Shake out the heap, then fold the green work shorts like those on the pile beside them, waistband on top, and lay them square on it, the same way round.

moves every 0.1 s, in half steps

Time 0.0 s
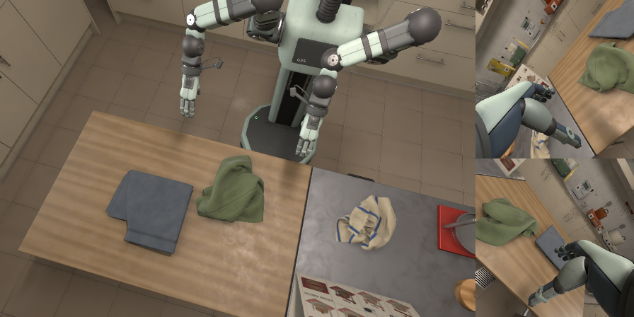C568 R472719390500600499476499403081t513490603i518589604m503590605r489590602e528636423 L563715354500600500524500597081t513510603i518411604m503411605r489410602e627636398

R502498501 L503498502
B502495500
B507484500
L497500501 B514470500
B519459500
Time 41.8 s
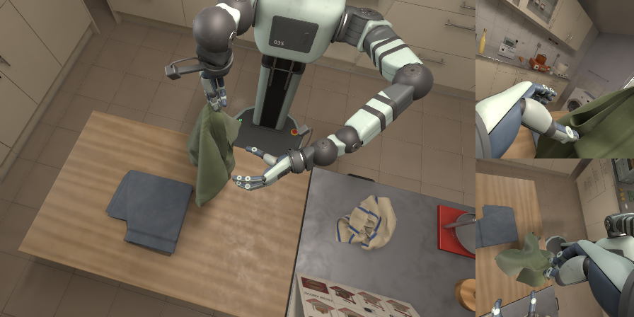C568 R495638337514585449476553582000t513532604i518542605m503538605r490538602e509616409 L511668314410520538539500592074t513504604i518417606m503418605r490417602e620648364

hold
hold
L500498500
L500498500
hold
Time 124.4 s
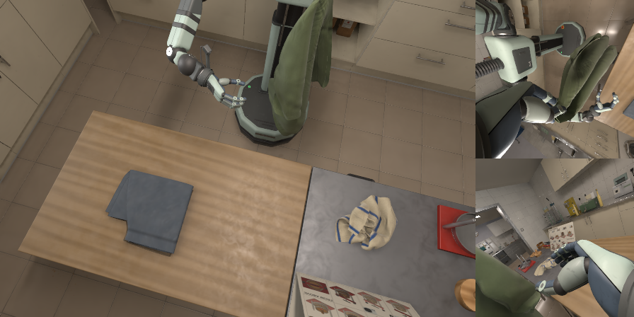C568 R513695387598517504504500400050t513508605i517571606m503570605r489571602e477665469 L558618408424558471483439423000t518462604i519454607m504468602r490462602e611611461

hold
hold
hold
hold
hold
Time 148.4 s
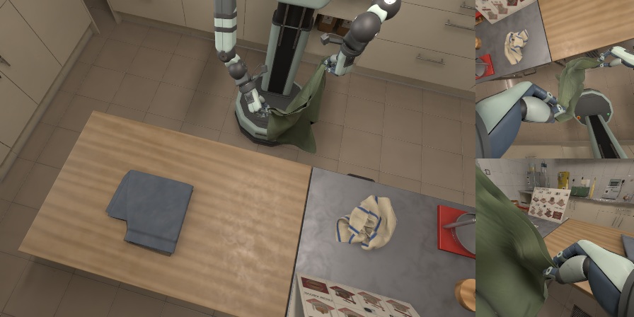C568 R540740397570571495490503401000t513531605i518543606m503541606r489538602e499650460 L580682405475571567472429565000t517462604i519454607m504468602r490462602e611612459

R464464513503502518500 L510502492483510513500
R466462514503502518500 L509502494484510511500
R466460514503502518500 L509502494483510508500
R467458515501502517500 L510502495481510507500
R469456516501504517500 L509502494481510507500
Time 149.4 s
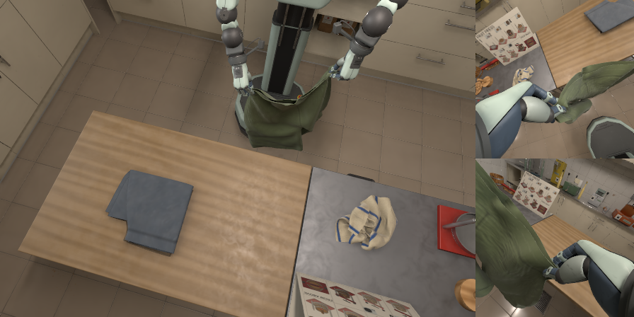C568 R523718404542591496484503401000t513531605i518543606m503541606r489538602e507621474 L585685399478587545497454588000t517462604i519454607m504468601r490462602e606608467

R484450514503502518500 L509500494479510499500
R487452513501504517500 L510502495479512499500e480506506
R488452512501504517500 L509502494479512499500e478506505
R488454512503502518500 L507502492479512496500e481502507
R491454511503502518500 L509502494480512495500e490498508
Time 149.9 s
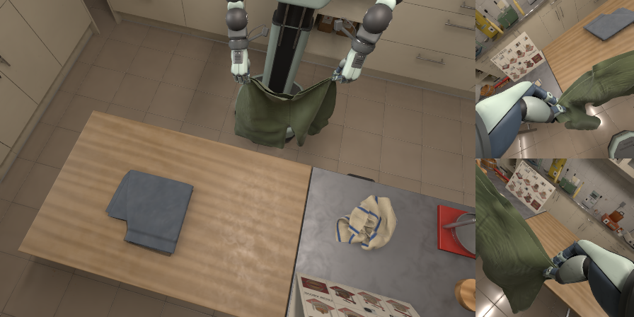C568 R518705407526597497481502402000t513532605i518543606m503541606r489538602e517611483 L587686396484594529507472596000t517462604i519454607m504468601r490462602e601608471

R492456509503504518500 L509504494480512495500e500498507
R495456509501504517500 L509502494479512492500e502496508
R495458509501502517500 L509502494479512492500e502496508
R494460510503502518500 L509504494479514492500e503496507
R492462509503502518500e523490521 L506504494478514489500e504496505
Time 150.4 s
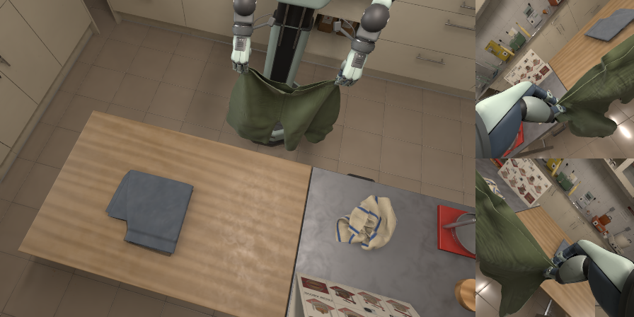C568 R516694409509600499477501403000t513532605i518543606m503541606r489538602e527606491 L590688393493599512518490598000t517462604i519454607m504468601r490462602e601606474

R488462509501504517500e506488520 L506502494477512488500e503496507
R485466510502502515500e501490517 L506502494478510489500e502496504
R489478507e499496509 L504500498488506493500e503500499
R496490502501500503500e498500499
Re498502496
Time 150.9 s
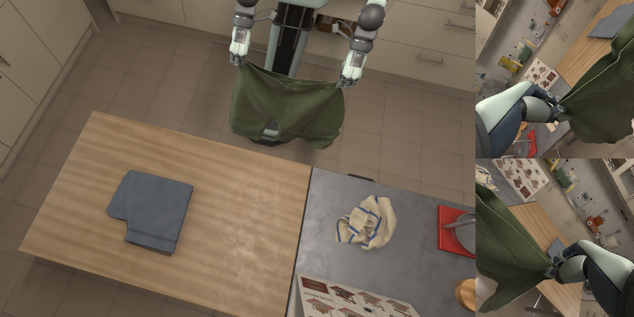C568 R513688410500600500476500403000t513532605i518543606m503541606r489538602e529604496 L591689391501600500524500597000t517462604i519454607m504468601r490462602e602605476

hold
hold
R501498505
hold
L499498506
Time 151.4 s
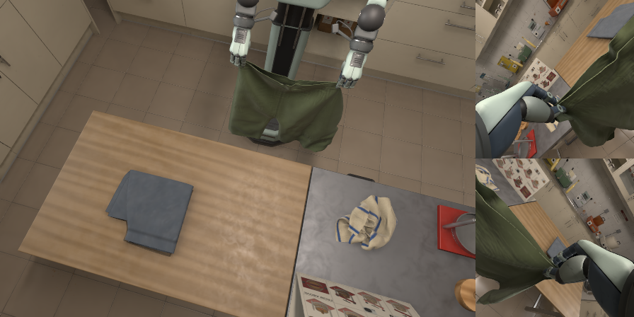C568 R513689410500600500476500403000t513532605i518543606m503541606r489538602e529604496 L591689391501600500524500597000t517462604i519454607m504468601r490462602e602605476

hold
L499498502
hold
hold
hold
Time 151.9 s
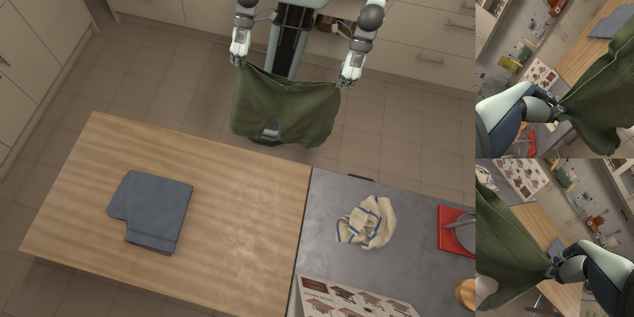C568 R513689410500600500476500403000t513532605i518543606m503541606r489538602e529604496 L591689391501600500524500597000t517462604i519454607m504468601r490462602e602605476

hold
hold
hold
hold
hold
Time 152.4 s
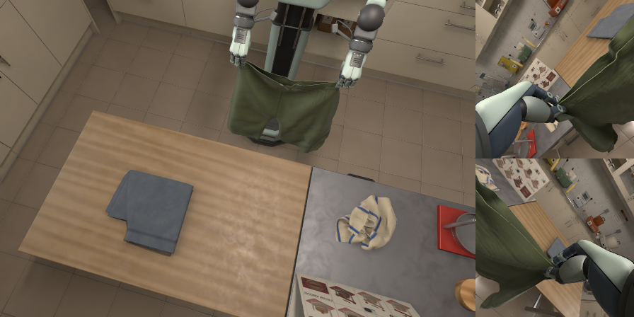C568 R513689410500600500476500403000t513532605i518543606m503541606r489538602e529604496 L591689391500600500524500597000t517462604i519454607m504468601r490462602e602605476

hold
hold
hold
hold
hold
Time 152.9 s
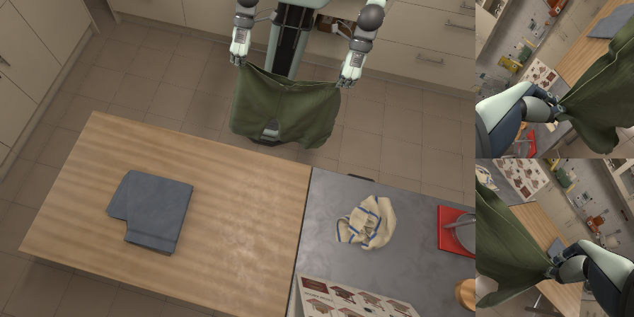C568 R513689410500600500476500403000t513532605i518543606m503541606r489538602e529604496 L591689391500600500524500597000t517462604i519454607m504468601r490462602e602605476

hold
hold
hold
hold
hold
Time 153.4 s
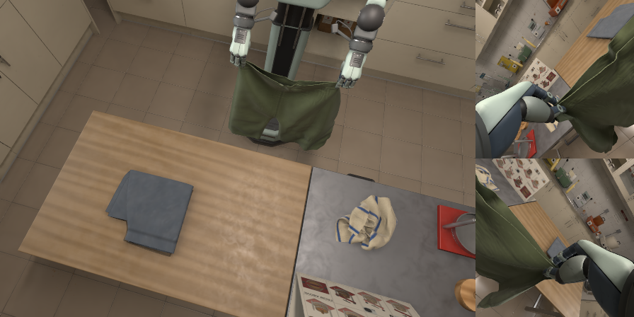C568 R513689410500600500476500403000t513532605i518543606m503541606r489538602e529604496 L591689391500600500524500597000t517462604i519454607m504468601r490462602e602605476

hold
hold
hold
hold
hold
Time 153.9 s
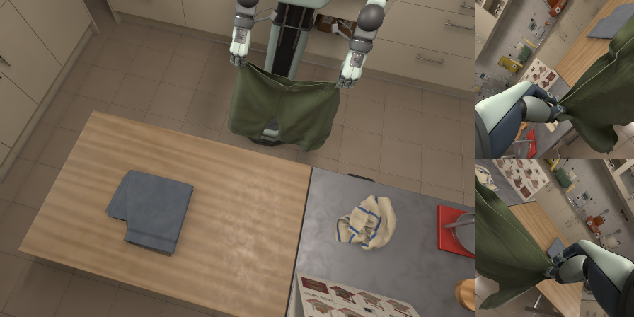C568 R513689410500600500476500403000t513532605i518543606m503541606r489538602e529604496 L591689391500600500524500597000t517462604i519454607m504468601r490462602e602605476

hold
hold
hold
hold
hold
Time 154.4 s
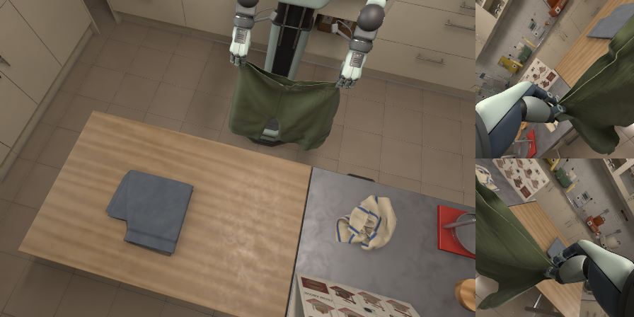C568 R513689410500600500476500403000t513532605i518543606m503541606r489538602e529604496 L591689391500600500524500597000t517462604i519454607m504468601r490462602e602605476

hold
hold
hold
hold
hold
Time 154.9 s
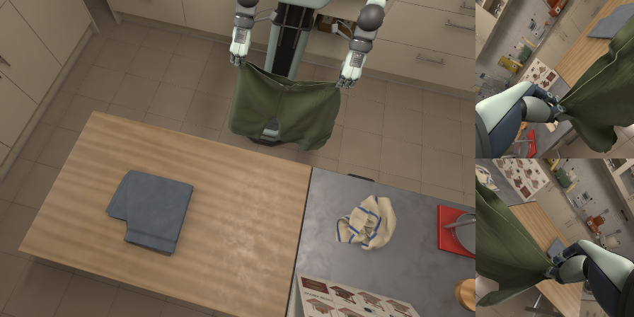C568 R513689410500600500476500403000t513532605i518543606m503541606r489538602e529604496 L591689391500600500524500597000t517462604i519454607m504468601r490462602e602605476

hold
hold
hold
hold
hold
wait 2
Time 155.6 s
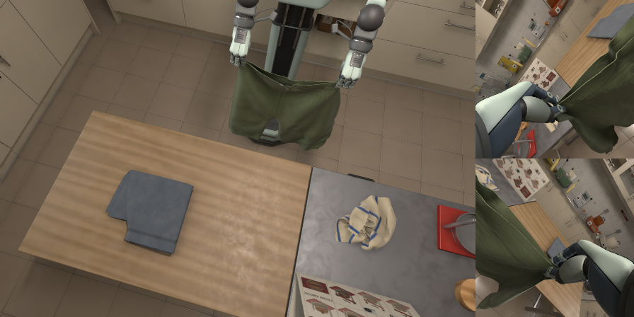C568 R513689410500600500476500403000t513532605i518543606m503541606r489538602e529604496 L591689391500600500524500597000t517462604i519454607m504468601r490462602e602605476

hold
hold
hold
hold
hold
hold
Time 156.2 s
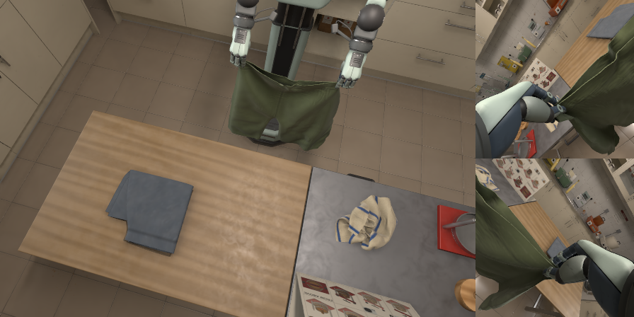C568 R513689410500600500476500403000t513532605i518543606m503541606r489538602e529604496 L591689391500600500524500597000t517462604i519454607m504468601r490462602e602605476

hold
hold
hold
hold
hold
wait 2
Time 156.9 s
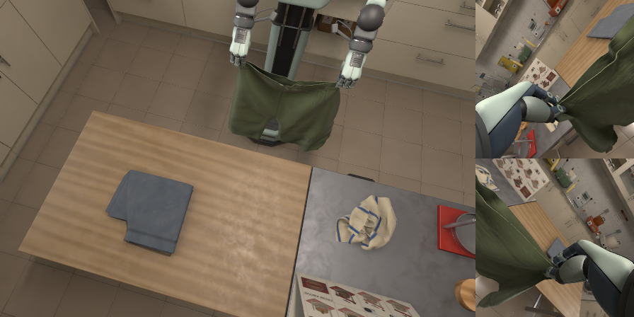C568 R513689410500600500476500403000t513532605i518543606m503541606r489538602e529604496 L591689391500600500524500597000t517462604i519454607m504468601r490462602e602605476

hold
hold
hold
hold
hold
